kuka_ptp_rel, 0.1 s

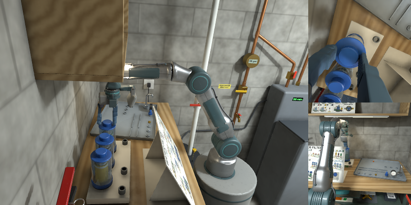R joints -29 26 67 0 87 -97, 550 287 198, 0 0 -100, -81 -58 -1, 53. Torso joints 32. Base. Camera 51 1014 720, 34 -84 -42, -91 -40 7

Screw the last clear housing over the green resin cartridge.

PTP_REL {A1 0.54, A2 0.52, A3 -0.81, A4 0.21, A5 0.33, A6 -12.36}
